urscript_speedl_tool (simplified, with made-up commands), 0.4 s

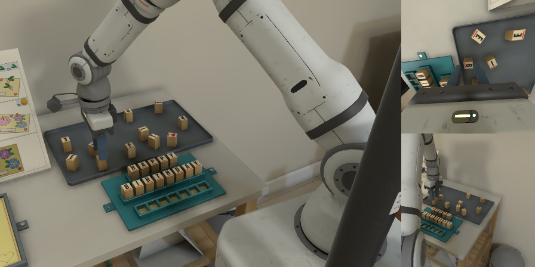R -216 608 799, 1 100 -1, -46 1 89, 34. Base. Camera 670, 3 57 82, 100 -5 0

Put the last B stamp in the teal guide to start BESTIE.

speedl(in_tool([0.001, 0.002, 0.008, 0.00, 0.00, 0.00]), a=5)
rq_move(177)
set_base([0.000, 0.000, 0.000])
